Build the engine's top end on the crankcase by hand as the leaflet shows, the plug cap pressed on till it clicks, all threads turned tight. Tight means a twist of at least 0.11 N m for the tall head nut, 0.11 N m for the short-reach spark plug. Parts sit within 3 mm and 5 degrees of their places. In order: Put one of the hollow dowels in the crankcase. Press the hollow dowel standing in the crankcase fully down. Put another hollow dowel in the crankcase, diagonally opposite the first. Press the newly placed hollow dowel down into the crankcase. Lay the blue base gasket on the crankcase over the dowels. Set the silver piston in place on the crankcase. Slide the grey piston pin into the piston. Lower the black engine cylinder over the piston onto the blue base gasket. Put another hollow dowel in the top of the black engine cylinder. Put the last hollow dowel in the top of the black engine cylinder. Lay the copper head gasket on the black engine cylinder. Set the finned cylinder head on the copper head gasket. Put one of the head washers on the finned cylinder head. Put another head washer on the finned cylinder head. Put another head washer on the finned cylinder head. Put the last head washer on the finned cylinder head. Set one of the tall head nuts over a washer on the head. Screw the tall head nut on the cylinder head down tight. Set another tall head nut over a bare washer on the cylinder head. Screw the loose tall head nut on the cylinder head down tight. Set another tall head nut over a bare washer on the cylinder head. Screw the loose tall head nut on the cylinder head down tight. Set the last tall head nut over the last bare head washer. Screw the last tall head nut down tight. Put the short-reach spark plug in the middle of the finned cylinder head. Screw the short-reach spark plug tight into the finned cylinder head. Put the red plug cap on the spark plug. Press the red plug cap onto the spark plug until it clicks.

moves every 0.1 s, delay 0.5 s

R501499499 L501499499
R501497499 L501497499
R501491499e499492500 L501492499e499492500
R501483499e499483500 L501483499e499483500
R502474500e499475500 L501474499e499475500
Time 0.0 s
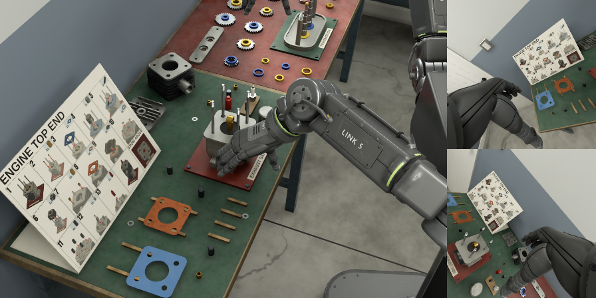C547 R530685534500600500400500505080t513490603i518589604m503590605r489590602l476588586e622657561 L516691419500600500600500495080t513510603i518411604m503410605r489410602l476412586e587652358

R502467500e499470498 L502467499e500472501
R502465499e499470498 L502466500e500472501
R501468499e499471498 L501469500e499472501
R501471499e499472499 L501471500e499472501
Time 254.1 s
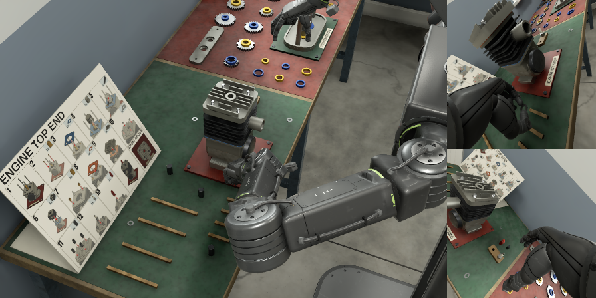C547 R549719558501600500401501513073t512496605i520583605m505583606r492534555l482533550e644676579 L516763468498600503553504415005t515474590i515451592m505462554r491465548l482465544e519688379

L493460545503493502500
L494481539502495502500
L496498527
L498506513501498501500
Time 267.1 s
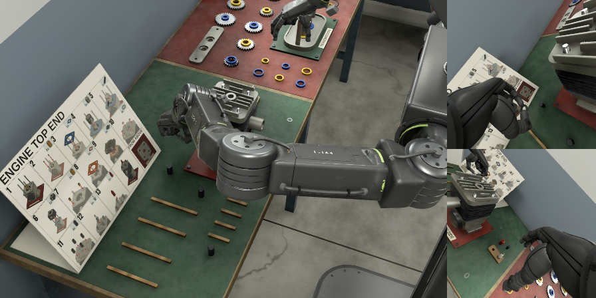C547 R549719558501600500401501513073t512496605i520583605m505583606r492534555l482533550e644676579 L480741487505600495571493429005t515474590i516451592m505462554r492465549l482465544e514673402

L509503508
hold
hold
hold
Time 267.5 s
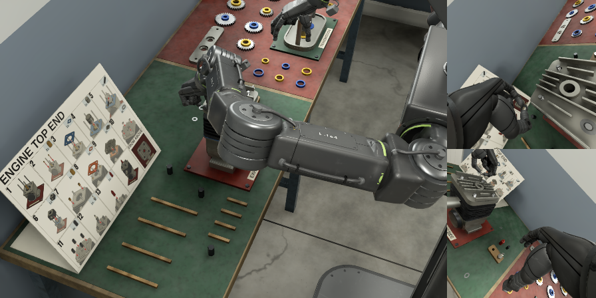C547 R549720558501600500401501513073t512496605i520583605m505583606r492534555l482533550e644676578 L492729500507600494573490432005t515474590i516451592m505462554r492465549l482465544e516665412

hold
hold
L501500498
L500500497
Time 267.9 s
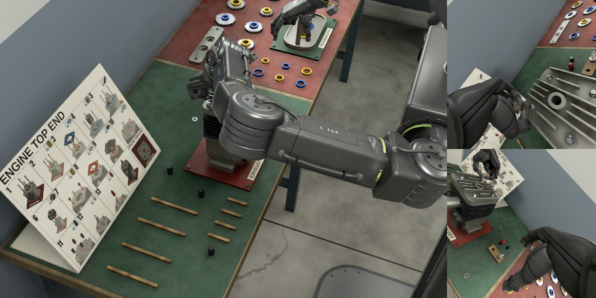C547 R549719558501600500401501513073t512496605i520583605m505583606r492534555l482533550e644676579 L495729503508599493574489433005t515474590i516451592m505462554r492465549l482465544e517664417

hold
L500500498
hold
hold
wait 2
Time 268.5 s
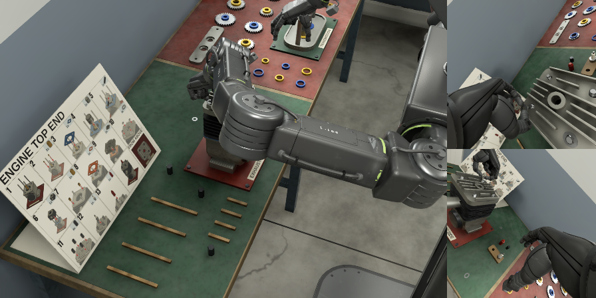C547 R549719558501600500401501513073t512496605i520583605m505583606r492534555l482533550e644676579 L495729503508599493574489433005t515474590i516451592m505462554r492465549l482465544e517664417

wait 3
L501499499
L503499501
L504500502
L505500503
L504500503
L504501502
L503502501
L502503500
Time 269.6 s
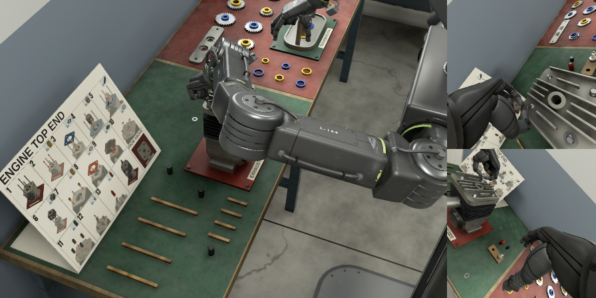C547 R549719558501600500401501513073t512496605i520583605m505583606r492534555l482533550e644676579 L495729503508599493574489433005t515474590i516451592m505462554r492465549l482465544e517665417

L501503499
L501503499
L501503499
L501503499
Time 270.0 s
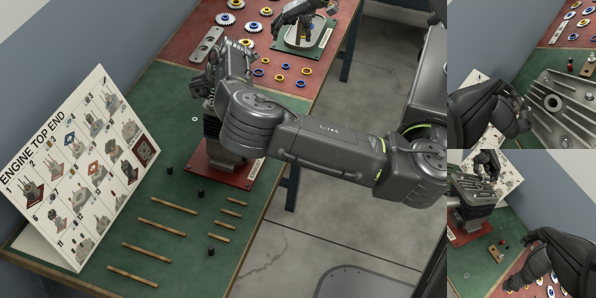C547 R549719558501600500401501513073t512496605i520583605m505583606r492534555l482533550e644676578 L496730504508599493574489433005t515474590i516451592m505462554r492465549l482465544e517665418

hold
L501502498
hold
Lt501496499
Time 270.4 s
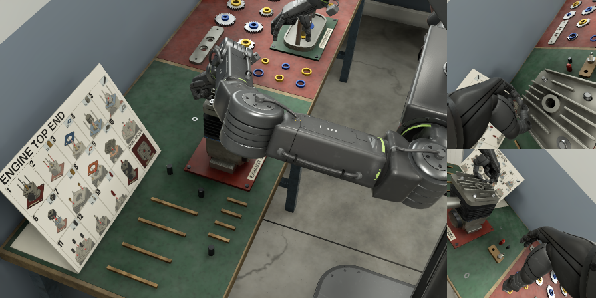C547 R549719558501600500401501513073t512496605i520583605m505583606r492534555l482533550e644676579 L497731505508599493574489433005t515474590i516451592m505462554r492465549l482465544e517665418

L501499499
hold
hold
hold
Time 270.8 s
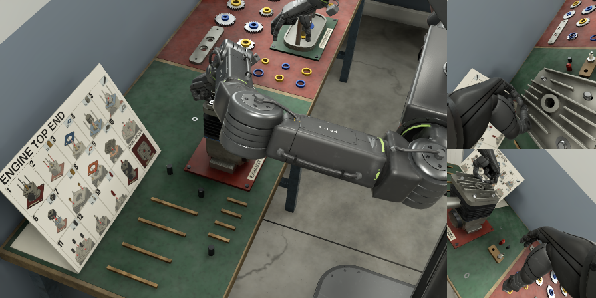C547 R549719558501600500401501513073t512496605i520583605m505583606r492534555l482533550e644676579 L497732505508599493574489433005t515474590i516451592m505462554r492465549l482465544e517666419

hold
hold
Lt501497499i500504498
Lt500499500i500501500
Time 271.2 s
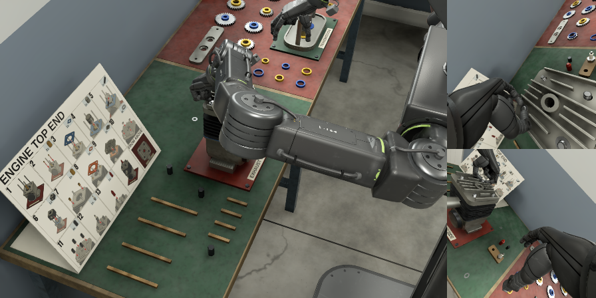C547 R549720558501600500401501513073t512496605i520583605m505583606r492534555l482533550e644676579 L497732505508599493574489433005t514474591i516451592m505462554r492465549l482465544e517666419

Lt500501500i500499500
Lt500502500i500498500
Lt500503500i500497500
Lt500504500i500497500
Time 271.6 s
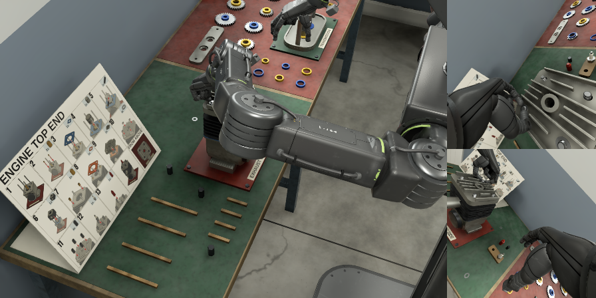C547 R549719558501600500401501513073t512496605i520583605m505583606r492534555l482533550e644676578 L497732505508599493574489433005t514474591i516452592m505462554r492465549l482465544e517666419

Lt500505500i500497500
hold
Lt501503501
Li500499500
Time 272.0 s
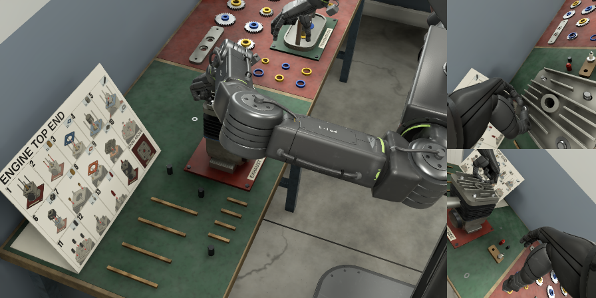C547 R549719558501600500401501513073t512496605i520583605m505583606r492534555l482533550e644676578 L497732505508599493574489433006t514475591i515451592m505462554r492465549l482465544e517666419

Lt501501500
hold
hold
hold
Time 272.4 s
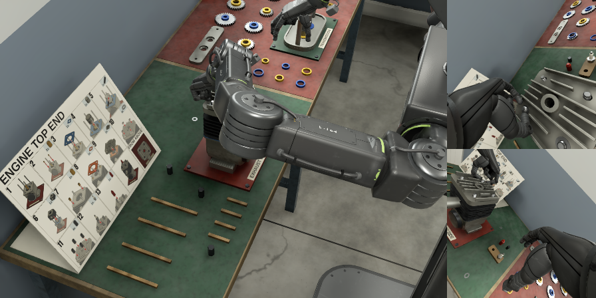C547 R549719558501600500401501513073t512496605i520583605m505583606r492534555l482533550e644676579 L497732505508599493574489433012t513480590i515447592m505462554r492465549l482465544e517666419

Rt500499500m500499499
Rt500498500i498502500m499485497 Lt501499500
Rt500496499i495505499m499465484
Rt500495499i494505499m500461468 Lt500499500
Rt500495499i495504499m501472465
hold
Rm500497491
Rm500499495 Lt500499500
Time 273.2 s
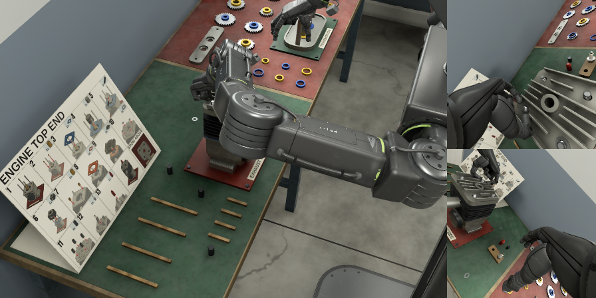C547 R549719558501600500401501513073t512495605i519583605m505578605r492534555l482533550e644676579 L497732505508599493574489433014t514481591i515446592m505462554r492465549l482465544e517666419

Rt500502501i500499500m500500496
R501506497500499500500t501509500i500494501 L500494498
R502516496500498500500t501512497i500490497 L500486497
R503530493500496500500t500511494i500489491 L500481486
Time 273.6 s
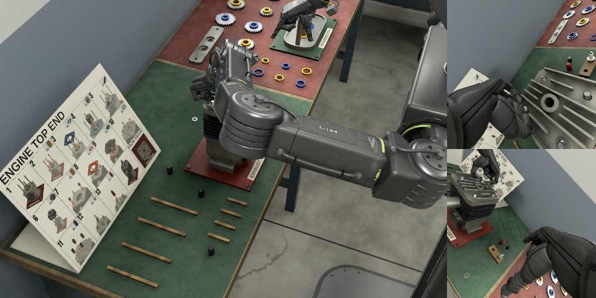C547 R549719558501600500401501513060t512490603i513589604m505537568r492534555l482533550e644676578 L497732505508599493574489433013t514480591i515446592m505462554r492465549l482465544e517666419

R503543491500494500500t500507494i500491488 L500483469501499501500t500498500i499498500m500501504r500500502l500501502
R504554488500493500500i500491489 L500486451m500500505l500501503
R504560487500492501500i501490494 L499487438502498502500m500500505r500503503l500500503e501490440
R505563486500492501500t499496489i501490497 L499488430502498502500t500499500m500500504r500502503l501501504e506490433
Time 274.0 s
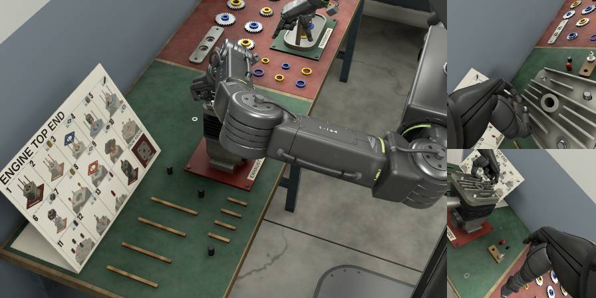C547 R549720557501600500401501513056t512491604i513584605m505537563r492534555l482533550e644676579 L497731505508599493574489433012t514479591i515446592m505462554r492465549l482465544e517666419

R505564487500491501500t499501488i501494499 L499487427502498502500m500501503r500501503
R506564487500491500500t500508492i500496500 L499488426501498501500m500501502r500500502
R505564487500491500500t501511495 L499487426501498501500r500500502
R505562487501492501500t501510498 L499488426501498501500m500500501
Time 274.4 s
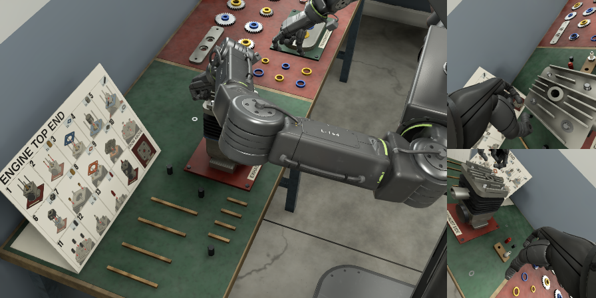C547 R550732556501600500400501507031t514509606i513570594m505537563r492534555l482533550e643679579 L497726497507600494574491434011t514478591i515445592m505463557r492465550l482466546e516663410

R505559488500492501500t500503500i500498500 L499488426501498502500r500499501e532510429
R505550489500494501500t500504499i502491497m500500498r500500499l500500499 L500488426501498502500e537514433
R504539492500495500500t500497500i500499500m500500499r500499500l500499500 L500488426501498502500e542519436
R503525495t501502499m500500501r500500501l501500500 L500489428501498501500
